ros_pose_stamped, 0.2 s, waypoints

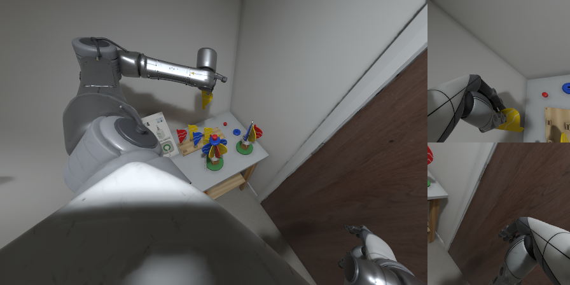R 408 -264 1020, 0 0 -100, 100 0 0, 104, tips 9 -10 133, 25 112 135, 7 113 135, -11 113 131. L 583 539 1142, -12 21 -97, -90 -43 2, 0, tips 17 -44 134, 24 -60 135, 7 -58 133, -11 -43 71. Base. Head 43 54. Camera 106 52 1604, 43 40 -81, 69 -73 0
right_pose: {position: {x: 0.4085, y: -0.2637, z: 1.0205}, orientation: {x: -0.707, y: -0.707, z: 0.001, w: 0.000}}
right_gripper: {position: 0.1037}
right_thumb: {thumb_x: 0.0088, thumb_y: -0.0100, thumb_z: 0.1331}
right_index: {index_x: 0.0249, index_y: 0.1122, index_z: 0.1349}
right_middle: {middle_x: 0.0065, middle_y: 0.1127, middle_z: 0.1353}
right_ring: {ring_x: -0.0114, ring_y: 0.1131, ring_z: 0.1313}
left_pose: {position: {x: 0.5828, y: 0.5386, z: 1.1419}, orientation: {x: -0.840, y: 0.529, z: 0.107, w: 0.058}}
left_gripper: {position: 0.0000}
left_thumb: {thumb_x: 0.0174, thumb_y: -0.0437, thumb_z: 0.1340}
left_index: {index_x: 0.0242, index_y: -0.0597, index_z: 0.1345}
left_middle: {middle_x: 0.0069, middle_y: -0.0580, middle_z: 0.1330}
left_ring: {ring_x: -0.0110, ring_y: -0.0434, ring_z: 0.0712}
base: {forward: 0.0000, left: 0.0000, turn_left: 0.000}
head: {pan: 0.757, tilt: 0.939}

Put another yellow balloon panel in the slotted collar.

right_pose: {position: {x: 0.4090, y: -0.2637, z: 1.0203}, orientation: {x: -0.707, y: -0.707, z: 0.001, w: 0.000}}
left_pose: {position: {x: 0.6018, y: 0.5127, z: 1.1394}, orientation: {x: -0.736, y: 0.667, z: 0.087, w: 0.073}}
left_thumb: {thumb_x: 0.0203, thumb_y: -0.0592, thumb_z: 0.1282}
left_index: {index_x: 0.0232, index_y: -0.0529, index_z: 0.1318}
left_middle: {middle_x: 0.0063, middle_y: -0.0514, middle_z: 0.1295}
left_ring: {ring_x: -0.0110, ring_y: -0.0437, ring_z: 0.0704}
base: {forward: 0.0000, left: -0.0002, turn_left: 0.000}
